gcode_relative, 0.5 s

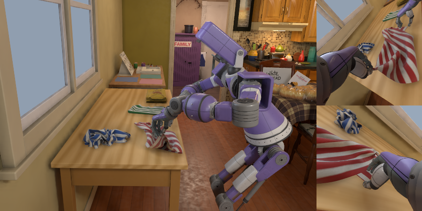R 445 -189 828, 7 -1 -100, 98 -16 7, 37, tips 15 21 124, 21 73 125, 4 73 125, -13 74 122. L 486 206 933, 7 -6 -100, -71 70 -9, 0, tips 15 -45 122, 21 -57 125, 4 -52 123, -13 -51 121. Base. Camera 517 1385 1450, -1 -95 -30, -100 1 2

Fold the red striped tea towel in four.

T1 G91 G1 X-3.6 Y-3.4 Z-15.9 A0.0 B0.0 C0.0 S37.9
T2 G91 G1 X0.0 Y0.0 Z0.0 A0.0 B0.0 C0.0 S0.1
